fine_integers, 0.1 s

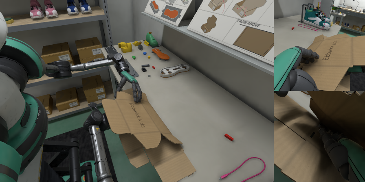R 418 50 801, 28 9 -96, 95 13 29, 30, tips 55 104 75, 27 143 98, 4 154 100, -18 146 97, -40 122 87. L 431 130 909, -51 -57 -64, -64 75 -16, 96, tips 15 12 123, 21 -106 124, 3 -106 125, -12 -109 121, -28 -105 102. Base. Camera 305 -367 1371, 27 72 -64, 92 -38 -4
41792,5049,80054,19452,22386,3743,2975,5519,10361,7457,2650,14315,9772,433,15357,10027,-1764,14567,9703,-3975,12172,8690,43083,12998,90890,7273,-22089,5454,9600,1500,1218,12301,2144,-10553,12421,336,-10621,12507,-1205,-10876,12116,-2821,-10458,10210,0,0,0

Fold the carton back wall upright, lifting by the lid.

41849,4963,79442,19646,22527,3477,1331,5614,10359,7474,2700,14133,9907,340,14740,10777,-1765,14188,10087,-3970,12319,8469,42791,12987,90224,7320,-21850,5000,9600,1501,1198,12309,2140,-10547,12423,231,-10066,12595,-1605,-9476,12404,-2816,-10436,10223,0,11,1
